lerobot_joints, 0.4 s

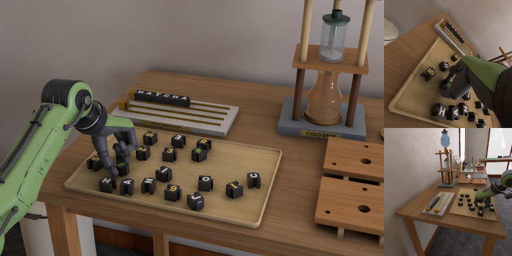R joints -6 9 125 -81 -5, 430 -216 24, 2 -21 -98, 100 9 0, 16, tips 15 25 125, 15 69 125, 7 43 73, -10 40 65. Torso joints 682. Base. Camera -245 -778 596, 76 44 -49, 50 -87 0
{"j1.pos": -6.3, "j2.pos": 8.7, "j3.pos": 125.4, "j4.pos": -81.3, "j5.pos": -5.5, "grip.pos": 17, "thumb_x.pos": 14.6, "thumb_y.pos": 24.8, "thumb_z.pos": 124.7, "index_x.pos": 15.0, "index_y.pos": 69.3, "index_z.pos": 125.4, "middle_x.pos": 6.8, "middle_y.pos": 43.3, "middle_z.pos": 72.8, "ring_x.pos": -9.9, "ring_y.pos": 40.3, "ring_z.pos": 64.8, "t1.pos": 682.3, "forward.pos": 0.0, "left.pos": 0.0, "turn_left.pos": 0.0}

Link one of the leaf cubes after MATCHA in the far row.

{"j1.pos": -6.4, "j2.pos": 7.8, "j3.pos": 125.8, "j4.pos": -81.4, "j5.pos": -7.3, "grip.pos": 19, "thumb_x.pos": 14.7, "thumb_y.pos": 24.2, "thumb_z.pos": 124.7, "index_x.pos": 15.3, "index_y.pos": 69.5, "index_z.pos": 125.4, "middle_x.pos": 6.3, "middle_y.pos": 43.4, "middle_z.pos": 73.9, "ring_x.pos": -9.9, "ring_y.pos": 40.3, "ring_z.pos": 66.1, "t1.pos": 682.3, "forward.pos": -0.1, "left.pos": 0.0, "turn_left.pos": 0.0}
